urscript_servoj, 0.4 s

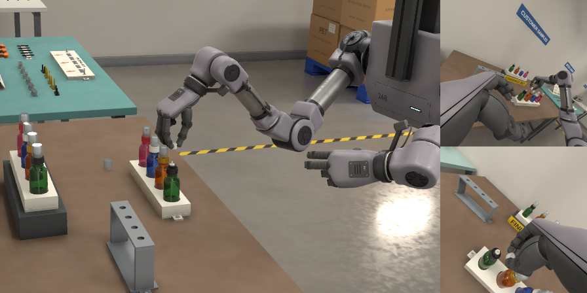R joints 51 -12 85 -13 -98 1, 664 -191 179, 2 -1 -100, 100 -1 2, 8, tips 15 34 125, 21 58 125, 5 56 125, -12 43 56, -28 40 51. L joints 25 42 115 100 -71 44, 501 203 251, -26 -90 -34, -96 28 0, 63, tips 15 -8 125, 24 -86 125, 5 -86 126, -11 -40 66, -27 -38 59. Torso joints 388. Base. Camera 1465 1259 787, -51 -79 -35, -85 53 5
servoj([0.8843, -0.2079, 1.4845, -0.2217, -1.7092, 0.0205]) # right
rq_move(233) # right
set_thumb([0.015, 0.034, 0.125]) # right
set_index([0.021, 0.058, 0.125]) # right
set_middle([0.005, 0.056, 0.125]) # right
set_ring([-0.012, 0.043, 0.056]) # right
set_little([-0.028, 0.040, 0.051]) # right
servoj([0.4420, 0.7319, 2.0109, 1.7527, -1.2434, 0.7740]) # left
rq_move(88) # left
set_thumb([0.015, -0.008, 0.125]) # left
set_index([0.024, -0.086, 0.125]) # left
set_middle([0.005, -0.086, 0.126]) # left
set_ring([-0.011, -0.040, 0.066]) # left
set_little([-0.027, -0.038, 0.059]) # left
set_torso([0.388])
set_base([0.000, 0.000, 0.0000])

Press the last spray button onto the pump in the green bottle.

servoj([0.9138, -0.2007, 1.4308, -0.0939, -1.6854, -0.0978]) # right
rq_move(255) # right
set_thumb([0.016, 0.047, 0.121]) # right
set_index([0.021, 0.052, 0.123]) # right
set_middle([0.005, 0.049, 0.122]) # right
set_ring([-0.012, 0.042, 0.056]) # right
servoj([0.4428, 0.7309, 2.0103, 1.7520, -1.2443, 0.7741]) # left
set_ring([-0.012, -0.041, 0.065]) # left
